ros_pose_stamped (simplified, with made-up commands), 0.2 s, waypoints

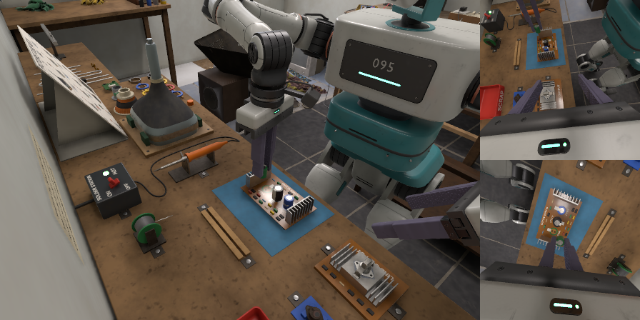R 444 -79 93, 0 0 -100, 99 12 0, 20. L 400 198 135, -7 -64 -77, -99 11 0, 94. Base. Camera 822 253 517, -53 -57 -63, -73 68 0
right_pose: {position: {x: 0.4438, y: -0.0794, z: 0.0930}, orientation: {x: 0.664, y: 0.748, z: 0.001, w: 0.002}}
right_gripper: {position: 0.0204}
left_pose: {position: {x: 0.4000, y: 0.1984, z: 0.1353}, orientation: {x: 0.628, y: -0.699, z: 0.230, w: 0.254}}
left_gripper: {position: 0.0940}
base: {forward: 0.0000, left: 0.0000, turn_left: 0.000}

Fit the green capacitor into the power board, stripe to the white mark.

right_pose: {position: {x: 0.4243, y: -0.0832, z: 0.0880}, orientation: {x: 0.736, y: 0.677, z: 0.000, w: -0.002}}
right_gripper: {position: 0.0004}
left_pose: {position: {x: 0.4000, y: 0.1985, z: 0.1351}, orientation: {x: 0.628, y: -0.699, z: 0.230, w: 0.254}}
